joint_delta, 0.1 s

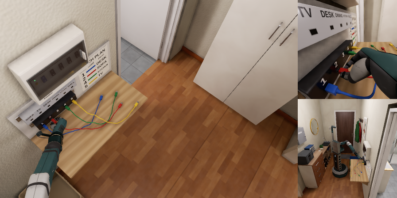R joints 93 53 77 -10 62, 57 -792 115, 50 -58 -64, -74 -67 3, 3, tips 16 33 124, 16 58 125, 7 45 63. Torso joints 614. Base. Camera -260 -212 1373, -18 -46 -87, -98 18 11

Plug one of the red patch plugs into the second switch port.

R498503494503500497t504527489i506472486m500500499
